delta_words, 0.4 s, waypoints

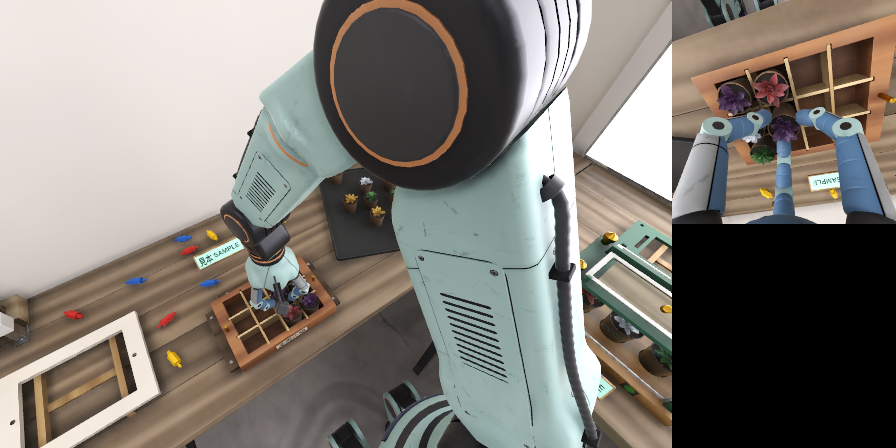R -115 596 296, 0 100 -1, -98 0 19, 32, tips 0 -25 146, 21 12 146, -21 12 146. Base. Camera 657, 0 78 63, 100 0 0

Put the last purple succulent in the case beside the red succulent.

R right 1 down 10 away 1 tipaway 0 close 15t500507498i491494496m509495496 B500500500
